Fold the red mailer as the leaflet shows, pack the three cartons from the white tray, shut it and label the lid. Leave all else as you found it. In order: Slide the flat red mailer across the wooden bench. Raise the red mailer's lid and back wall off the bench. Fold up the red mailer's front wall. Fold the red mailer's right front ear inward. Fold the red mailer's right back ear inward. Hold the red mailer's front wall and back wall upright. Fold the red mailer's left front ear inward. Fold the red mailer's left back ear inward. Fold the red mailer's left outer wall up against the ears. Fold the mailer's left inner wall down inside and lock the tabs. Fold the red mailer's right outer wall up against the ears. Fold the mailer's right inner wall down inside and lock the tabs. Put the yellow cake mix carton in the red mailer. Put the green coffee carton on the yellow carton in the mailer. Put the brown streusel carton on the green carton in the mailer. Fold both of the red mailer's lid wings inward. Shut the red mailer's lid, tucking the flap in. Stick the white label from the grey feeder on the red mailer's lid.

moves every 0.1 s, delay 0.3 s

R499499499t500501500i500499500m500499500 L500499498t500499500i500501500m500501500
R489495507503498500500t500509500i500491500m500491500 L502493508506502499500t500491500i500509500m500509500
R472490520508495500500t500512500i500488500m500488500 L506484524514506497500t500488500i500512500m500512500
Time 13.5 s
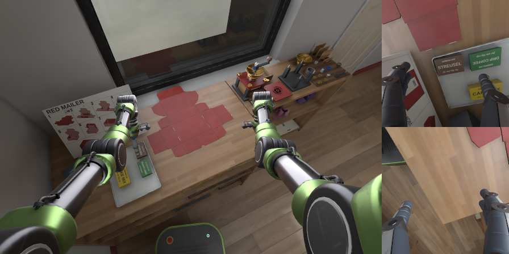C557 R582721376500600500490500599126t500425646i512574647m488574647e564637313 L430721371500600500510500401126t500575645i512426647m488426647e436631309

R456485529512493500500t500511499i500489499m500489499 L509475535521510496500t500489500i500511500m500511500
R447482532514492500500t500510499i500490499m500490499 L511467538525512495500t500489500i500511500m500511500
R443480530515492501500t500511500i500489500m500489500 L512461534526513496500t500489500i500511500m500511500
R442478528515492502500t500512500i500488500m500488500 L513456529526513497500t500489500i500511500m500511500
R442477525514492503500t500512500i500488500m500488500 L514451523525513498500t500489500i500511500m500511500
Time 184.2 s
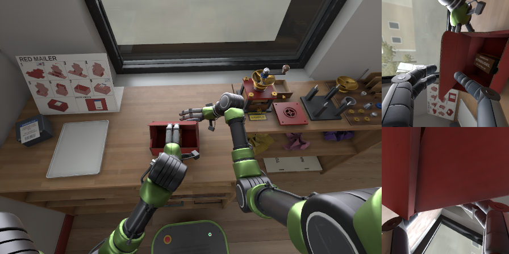C557 R494682380407537501464413466067t500457646i512542646m488541646e549653287 L485647339498530595500595470034t500526646i512475647m488476647e438659237

hold
L500502509497500500500t500499500i500501500m500501500
L499505518495500500500
L499507525493500500500
L499507525493500500500t500496500i500504500m500505500
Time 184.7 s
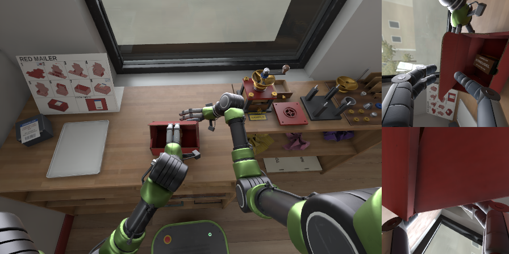C556 R494682380407537501464413466067t500457646i512542646m488541646e549653287 L485647340498531595501595469033t500526646i512476647m488476647e439659237

L500504517495500500500t500495500i500505500m500505500
Lt500495500i500505500m500506500
L500500501t500495500i500505500m500506500
Lt500495500i500505500m500506500
Lt500495500i500505500m500506500
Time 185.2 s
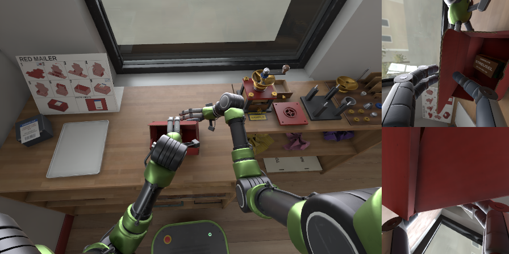C557 R494682380407537501464413466067t500457646i512542646m488541646e549653287 L485650349498539592501592461022t500520646i512481647m488482647e445660245

Lt500495500i500505500m500506500
Lt500495500i500505500m500506500
Lt500495500i500505500m500506500
Lt500495500i500505500m500506500
Lt500495500i500505500m500501499
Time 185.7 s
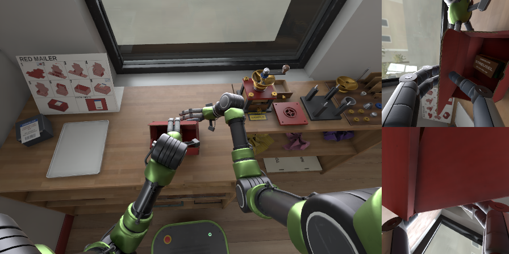C557 R494682380407537501464413466067t500457646i512542646m488541646e549653287 L485650349498539592501592461008t500514646i512487647m488489647e445660245

Lt500500499i500505500
Lt500494497i500504498m500507497
Lt500485492i500511494m500516494
Lt500476486i500517490m500522490
Lt500474485i500519490m500522489
L500500498502500500500
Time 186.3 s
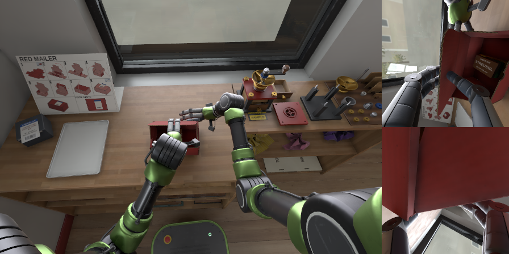C557 R494682380407537501464413466067t500457646i512542646m488541646e549653287 L485650349498539592500592461001t500510645i512492647m488492647e445660245

L500506494512500500500t500476486
R500499499501500500500 L500512489525500500500
L499518486534500500500t500477487m500522488
R500500498502500500500 L499523486537500501500
L499528488538501501500
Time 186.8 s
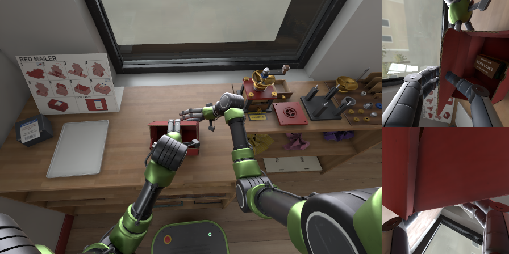C557 R494682380407537501465413466067t500457646i512542646m488541646e549653287 L485651348497528596500596472000t500508644i512493646m488493647e440660238

R500500499501499500500 L501532490537501501500
R500500499501499500500 L502535495532502501500t500478488i500520489m500524487
L503536501526502501500
L503535509516502500500t500481490i500523488m500526486
R500501497500500500500t500502500 L503531513508502500500
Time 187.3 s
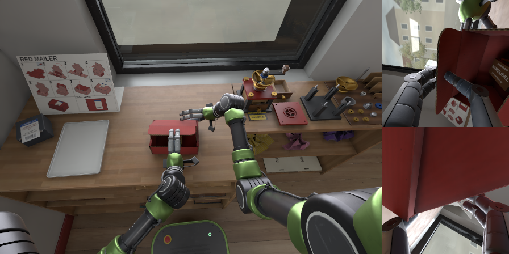C556 R494681380407537502465414464068t500456646i512542646m488541646e549653288 L484660344496479598499598521000t500506643i512492646m488492647e425656225

L502520512
Rt500503500
L501504503t500479487i500521489m500524487
hold
hold
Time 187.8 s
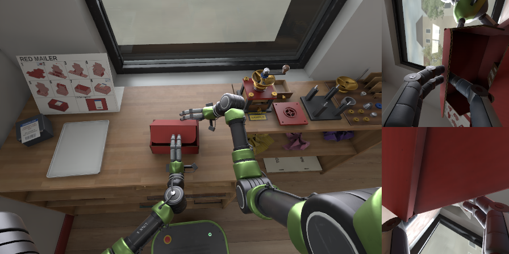C556 R494681380407537502465414462069t500456645i512542646m488541646e549654287 L485671347498460592499592540000t500507644i512492646m488493647e429657227

Rt500503500
Lt500482491i500515493m500517492
R500500500498501500500 Lt500494497i500505498m500506498
R500500501497502500500t500503500 L501500501498500500500t500501500i500499500m500499500
R500500501497503500500 L499499503487500500500t500502500i500498500m500498500
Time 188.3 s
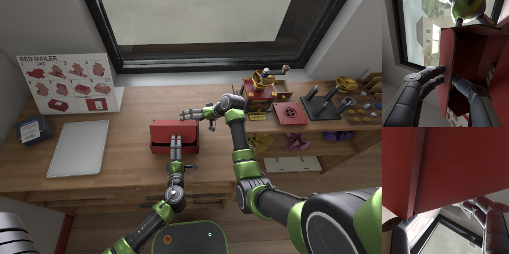C556 R494681380407538502465414462068t500456645i512542646m488541646e549654287 L485672347498460592499592540000t500508645i512493645m488493646e429657227

L498499505476501500500t500500499i500501500m500501500
L499500505470502499500t500500499i500500499m500501500
R500499499499500500500 L501502502471502499500t500502500i500500499m500499500
L502504501473501499500t500508500i500493500m500492499
L503505501475501500500t500506500i500497500m500496499
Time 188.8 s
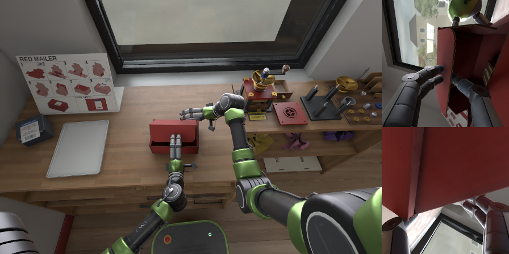C556 R494682381407538504463414465067t500457645i512542646m488541646e549653287 L484672349498480598499598520005t500511645i512489646m488489647e428657226

L502505502475501500500t500510499i500493499m500492498
R499500498 L502504501476501500500t500506500i500497500m500497499
L502504499476500500500t500510499i500493499m500492498
R499500497501499500500 L501503498476500500500t500503500i500495499m500494499
R500500497502499500500 L501504496475500500500t500503500i500494499m500495500
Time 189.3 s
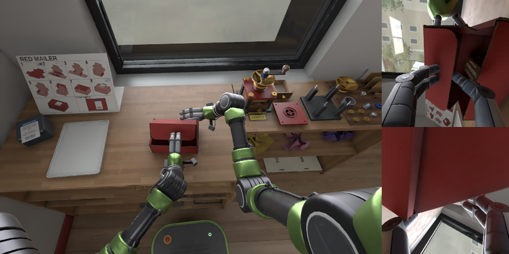C556 R495682381407538503463413466067t500457645i512542646m488541646e549653287 L484674349500514599500599486026t500522645i512478646m488479646e433658229

R500500497503499500500 L501505495475500500500t500503501i500494500m500496501
R500500497503499500500 L501506495478500500500i500497500
R499500496503498500500 L500506495482500500500t500504500i500499500m500497501
R499501495505497500500t500501500 L500508494486500500500i500501501
R500502494508496500500 L500512493488500500500i500502501
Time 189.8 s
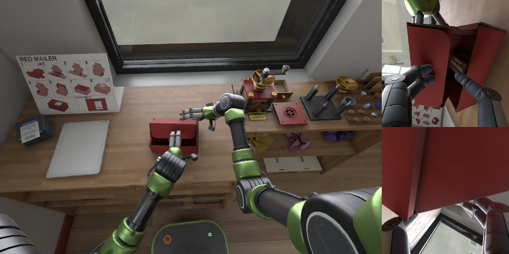C556 R495682381407538504464415463067t500457645i512542646m488541646e549654286 L484677347500547588501588453042t500528645i512465646m488472646e440659238

R500502493512495500500 L500515492490500500500m500499500
R501503492515494500500 L500517492490500501500i500503501
R501503493515494500500 L500517493491500501500
R501504493513495500500 L500516494492500500500i500502501
R501503494511495499500 L500514495494500500500
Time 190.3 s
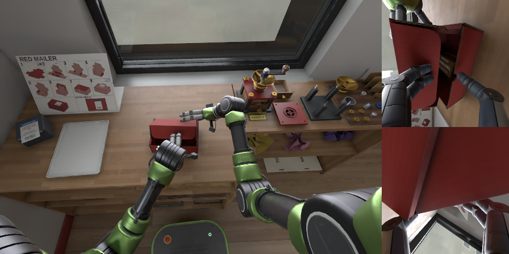C557 R495682379407538503466420451067t500457645i512542646m488541646e550655282 L484681344500563578500578437046t500531645i512467646m488470647e442660241

R501503494510496499500 L499512495495500500500
R501504494511496499500 L500508496
R501504494512495500500 L500503496i500498501
R501505494514494500500 L499497491i500497501
R502506493515493499500t500499500 L497491482i500500501m500500501
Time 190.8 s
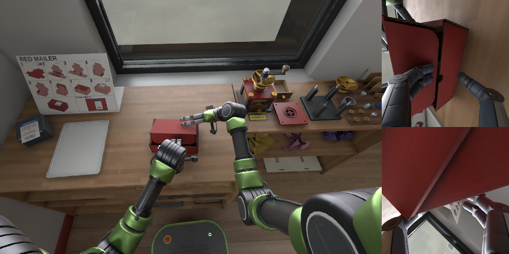C556 R495683378407538503469431435067t500457645i512543646m488541646e550656278 L484688341500570572500572430044t500532645i512471646m488470647e443660242

R502507493517493499500i500498501 L493489480501499500500t500491500i500505500m500509500
R503507493518493499500 L487489485503497501500t500489500m500511500
R502507494518493499500 L475490493504496501500i500506499m500506499
R503507495517493499500i500496500 L462492497505495501500i500506500m500505500
R502506496514494499500 L447492499506495502500i500503500m500502500
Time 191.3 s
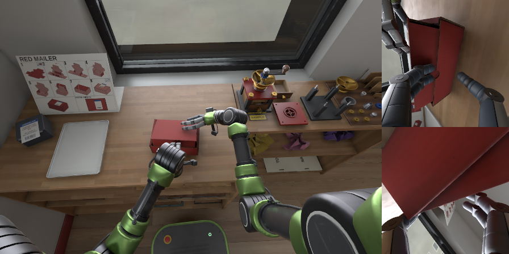C556 R496685376407537503477448418069t500457645i512544647m488541646e551658273 L482686336499570572501572430032t500525645i512475647m488476647e440659237

R502505497511496499500i500496499 L436493499507495502500t500497499i500503499m500504499
R502500499i500496499 L427493498507495502500t500499500i500501500m500501500
R503494502 L422494498506495502500t500496499i500503499m500503499
R507486504499502497500 L419494498506494502500t500499500i500501500m500501500
R512478504493507494500i500499500 L418495498506494502500t500501501m500499501
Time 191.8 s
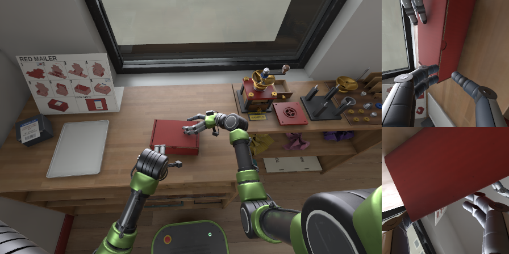C556 R496687375407537503482464408068t500457645i512543647m488541646e552658270 L463683335493564577504577436022t500520645i512480646m488481646e437658225

R519472502486512490500i500501500 L417496498506494502500
R526469500482516487500t500501500i500499500m500499500 L417496498506495503500
R527471500479519485500t500505500i500495500m500495500 L418498498506495503500
R523477500479520484500 L420499499507494503500
R516484499478521483500t500505500i500495500m500495500 L423500500508493503500
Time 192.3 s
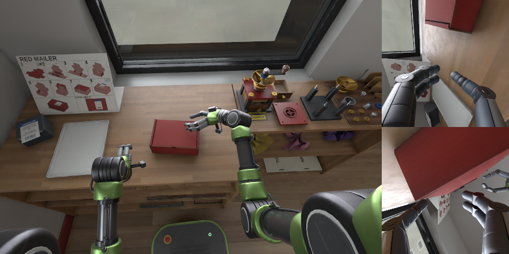C556 R503678376412547508468456416067t500457645i512540646m488541646e552658271 L423680335486556581507583444022t500520646i512481646m488481647e448656218

R511488499478521483500t500505500i500495500m500495500 L425501501508492503500
R508490499478520483500t500505500i500495500m500495500 L427501502509492503500
R507491499478520484500t500505500i500495500m500495500 L428502503509491503500
R506493498484519485500t500505500i500495500m500495500 L428503505510491503500
R504494497493518487500t500505500i500495500m500495500 L429504506509491503500
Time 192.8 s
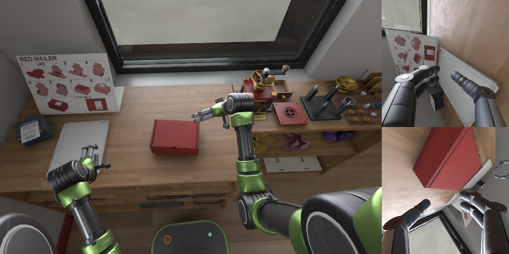C556 R511671376431571514434446448052t500465645i512533646m488534647e549656280 L390680336476546586508589455022t500520646i512481646m488481647e453658229

R503496496498516487500t500505500i500495500m500495500 L429505507509492503500
R502497495496516488500t500505500i500495500m500495500 L429505507509492503500
R501497496494513490500t500505500i500495500m500495500 L429506508510491503500
Rt500505500i500495500m500495500 L430507510510491502500
Rt500505500i500495500m500495500 L430508511509491502500
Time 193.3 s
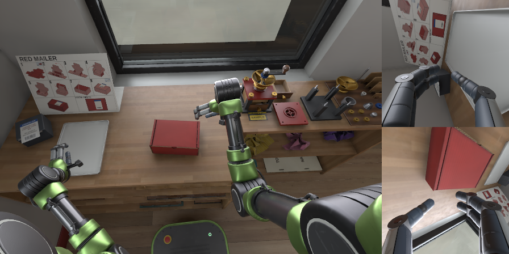C557 R513670375449584519415454474039t500471646i512526646m488528647e545654286 L362682338465534587509594467022t500520646i512481646m488481647e443660242

Rt500505500i500495500m500495500 L431509511509492503500
R501500499t500505500i500495500m500495500 L446507508507493502500
Rt500505500i500495500m500495500 L469503504
Rt500505500i500495500m500495500 L489500502
Rt500505500i500495500m500495500
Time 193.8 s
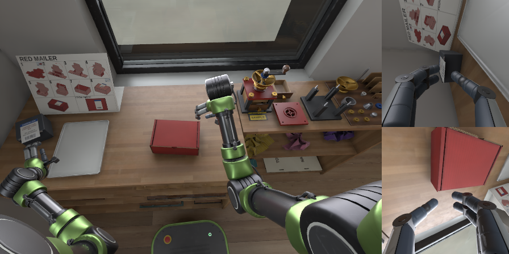C557 R513669375457588519410459484023t500480646i512518646m488520647e543653288 L328685343453519586509598483022t500520646i512481646m488481647e427658252

Rt500505500i500495500m500495500
Rt500505500i500495500m500495500
Rt500505500i500495500m500495500
Rt500505500i500495500m500495500
Rt500505500i500495500m500495500 L502499500
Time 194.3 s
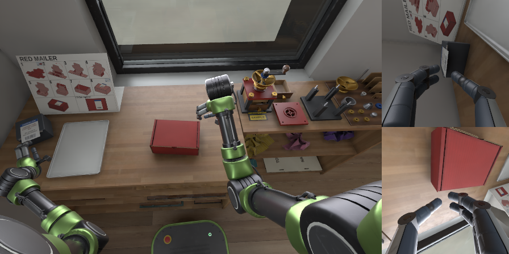C557 R513669375457588519410459484009t500486646i512512647m488513647e543653288 L325686344451518585509598485022t500520646i512481646m488481647e424657254

Rt500505500i500495500m500495500
Rt500502499i500498499m500498499
Rt500505498i500496498m500496498
hold
Ri500497499m500497499
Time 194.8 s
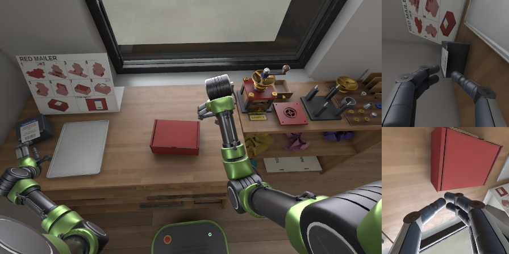C557 R513669375457588519410459484000t500494646i512505647m488506647e543653288 L325686344451518585509598485022t500520646i512481646m488481647e425657254

Rt500502500i500498500m500498500 L499500502t500499499i500499500m500502499
L493505512t500499500i500501501m500501500
Rt500502499 L487509521i500499501
L485508525t500496499i500502499m500503499
Rt500502499 L487505523t500499500i500501500m500501500
Rt500503499i500497499 L490501519i500502500m500501500
L493500514t500496500i500504500m500504500
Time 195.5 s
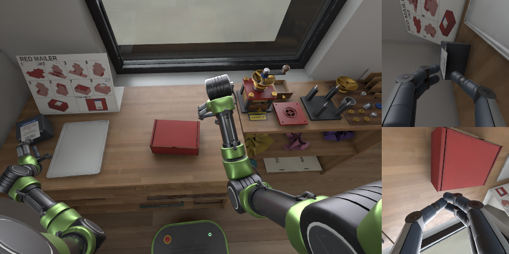C556 R513669375457588519410459484000t500495645i512504647m488505646e543653288 L322688349451518586509598485020t500519646i512481647m488482647e419655258

Li500505500m500505500
Rt500502499i500498499 Lt500495500i500505500m500505500
Lt500496500i500505500m500505500
L501498500t500496500i500505500m500505500
Lt500496500i500505500m500505500
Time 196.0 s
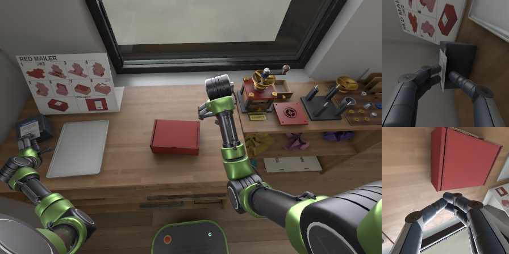C557 R513669375457588519410459484000t500495645i512504647m488505646e543653288 L319689356451518585509598485011t500514645i512486647m488486647e415653262

Lt500496500i500505500m500505500
L501499499t500496500i500505500m500500499
Lt500499499i500502499m500502499
Lt500494497i500506497m500507497
Lt500488493i500510494m500511495
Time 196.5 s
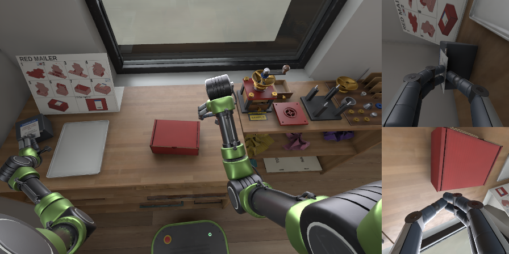C557 R513669375457588519410459484000t500495645i512504646m488505646e543653288 L318689356451518585509598485000t500508645i512492647m488492647e415653262

Lt500486492i500512494m500512494
Lt500486493m500512495
hold
Lm500512495
Lt500488494
hold
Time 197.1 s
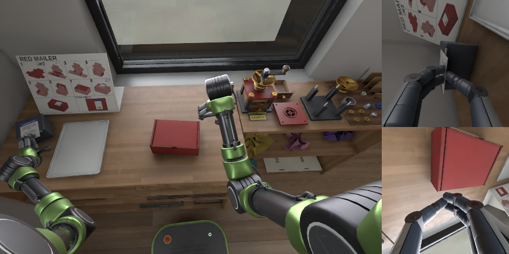C557 R513669375457588519410459484000t500495645i512504646m488505646e543653288 L318689356451518585509598485000t500506644i512493646m488493646e415653262

hold
L503495496
L505489492
L507479486
L510471479
L513466481501501501500
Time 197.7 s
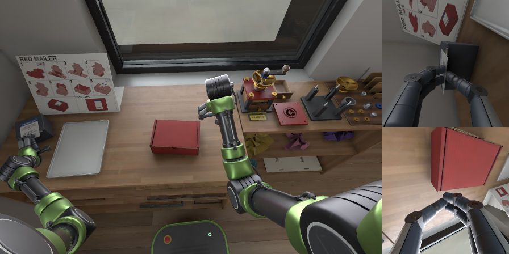C557 R513669375457588519410459484000t500495645i512504646m488505646e544653287 L319688356451518585509598485000t500506644i512493646m488493646e415653261

L518468487501503501500
L527473493500504500500
L536476496500506500500
L548479497500507500500
L558480497500507500500
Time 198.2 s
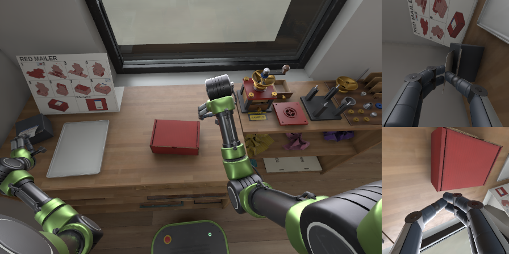C556 R513669375457588519410459484000t500495645i512504646m488505646e543653288 L327675349454518587508598484000t500505644i512493646m488493646e422656257

L568481497500507500500
L574483498500507500500
L578485498500507500500
L580486498500507500500
L582488497500508500500
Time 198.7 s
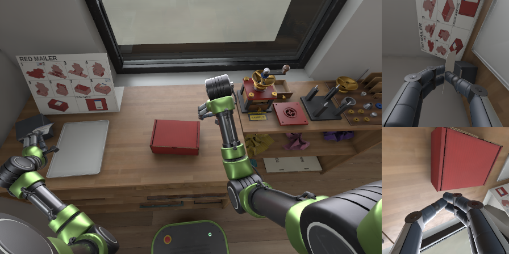C556 R513669375457588519410459484000t500495645i512504646m488505646e543653288 L350667349462518591507598483000t500505644i512493646m488493646e436659248

L582489497500508500500t500489495m500512494
L581492497500507500500
L580493498500507500500
L577496499500508500500
L574497499501508500500
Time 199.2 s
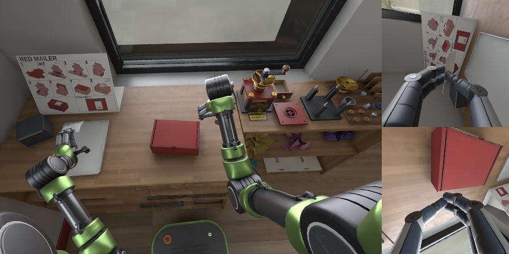C556 R513669375457588519410459484000t500495645i512504646m488505646e543653288 L386663348471519594505598481000t500506644i512493646m488494646e451659232

L572499500501508500500
L571499501500508500500
L571499502500508500500
L570500503500508500500
L570500505500508499500
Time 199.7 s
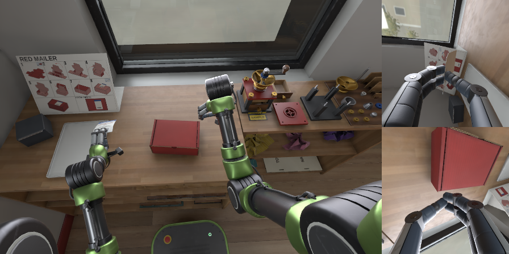C556 R513669375457588519410459484000t500495645i512504646m488505646e543653288 L419662348481519596503598481000t500506644i512493646m488494646e450656217

L570500506500508499500
L571500507499508500500
L571501507499508500500
L571501507500508500500
L571502508500508500500
